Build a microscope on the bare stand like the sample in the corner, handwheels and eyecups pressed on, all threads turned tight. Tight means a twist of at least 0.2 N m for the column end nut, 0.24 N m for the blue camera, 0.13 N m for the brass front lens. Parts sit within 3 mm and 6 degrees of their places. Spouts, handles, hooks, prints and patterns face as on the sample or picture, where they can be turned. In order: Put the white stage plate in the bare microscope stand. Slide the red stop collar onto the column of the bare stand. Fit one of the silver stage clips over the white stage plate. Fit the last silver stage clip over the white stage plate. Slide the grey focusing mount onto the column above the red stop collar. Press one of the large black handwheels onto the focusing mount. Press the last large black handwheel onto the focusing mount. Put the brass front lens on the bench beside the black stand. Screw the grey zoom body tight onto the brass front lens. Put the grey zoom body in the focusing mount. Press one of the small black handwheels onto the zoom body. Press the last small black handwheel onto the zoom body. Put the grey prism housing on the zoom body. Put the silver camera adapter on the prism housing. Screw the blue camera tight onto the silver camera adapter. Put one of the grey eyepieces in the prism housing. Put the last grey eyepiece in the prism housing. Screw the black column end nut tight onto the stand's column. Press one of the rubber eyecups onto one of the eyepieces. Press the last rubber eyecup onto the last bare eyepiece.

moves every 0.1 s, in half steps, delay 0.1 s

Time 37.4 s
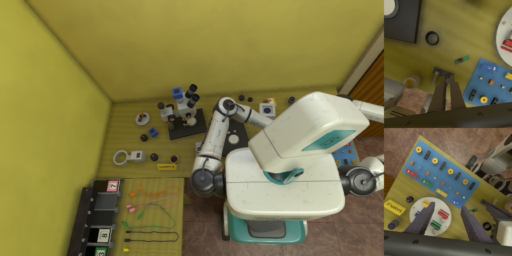C563 R615766362500600500409500459068e675687319 L570793350500600501587499550010e503696368

L432454556506492501500
L417466562504492502500
L405484563501492502500
L397498562498492501500
L395502560498492501500
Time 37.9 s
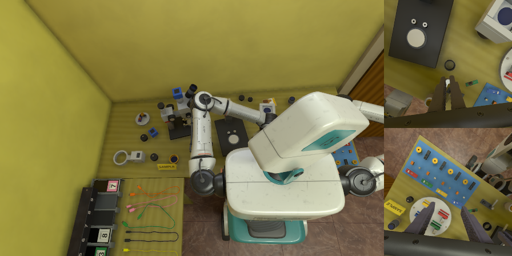C563 R615766362500600500409500459068e675687319 L546786366500600504582498557010e477689370

L398502561498494501500
L398502561498494501500e412488478
L401504561497494502500
L408510561497494502500
L421520554497494500500
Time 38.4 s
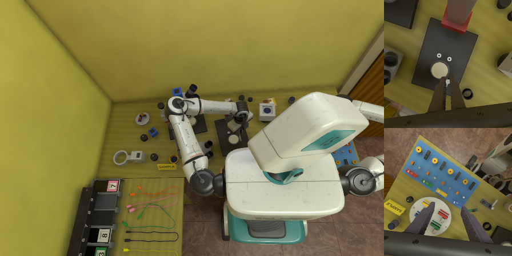C563 R615765362500600500409500459068e675687319 L519787383499600501579500561010e454688364

L438528544497496500500
L465534526
L486536511
L497524502
hold
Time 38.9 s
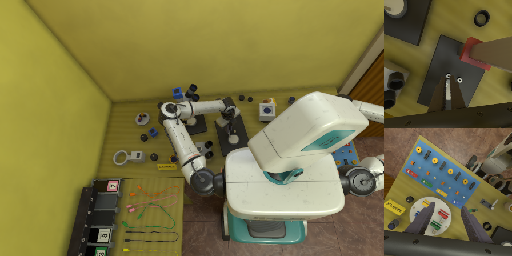C563 R615766362500600500409500459068e675687319 L510795389499600500578501563010e449693362

hold
hold
L501506502
L504512502500498500500
L503514500
L500514500
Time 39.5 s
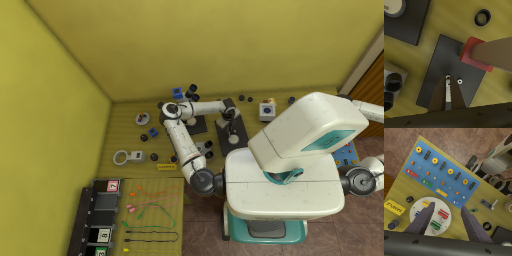C563 R615765362500600500409500459068e675687319 L510797390499600500577501563010e450694363

L500512500
L501510502
L501510502
L500510500
L500510500
